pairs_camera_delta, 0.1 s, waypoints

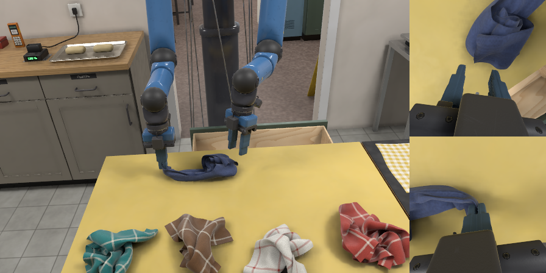R -136 89 1193, 7 89 45, -100 5 5, 3. L 105 36 1173, -6 89 45, -63 -38 67, 40. Base. Camera 1547, -7 -84 -54

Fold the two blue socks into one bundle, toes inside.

R: rotation rx=+0.0 ry=-0.1 rz=+0.0 grip=-3 | L: position x=+0 y=+0 z=+0 rotation rx=-0.1 ry=-0.3 rz=-0.2 | base forward=+1 left=+0 turn_left=+0.0
